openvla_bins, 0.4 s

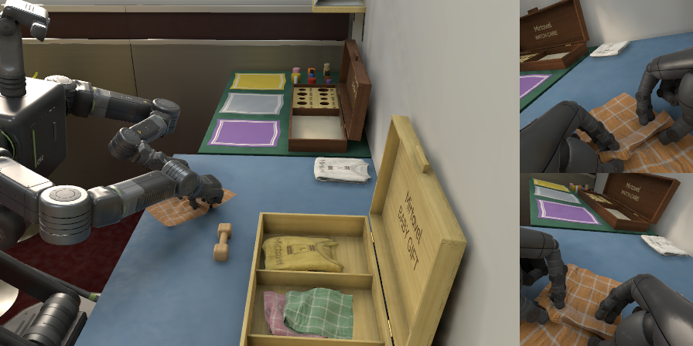R -162 83 1434, -15 65 75, 71 -45 54, 22, tips 18 23 125, 24 58 125, 6 61 125, -10 41 66, -22 39 59. L -219 57 1486, 34 92 21, -82 40 -42, 12, tips 19 -29 125, 24 -52 126, 7 -59 126, -10 -40 66, -22 -39 60. Base. Camera 1561, -1 -88 -47

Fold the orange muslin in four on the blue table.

128 128 128 128 129 127 17 128 133 128 128 123 128 128 123 128 128 128 128 128 128 128 128 128 128 128 128 128 0 128 121 127 128 130 127 128 133 128 128 128 128 128 128 128 128 128 128
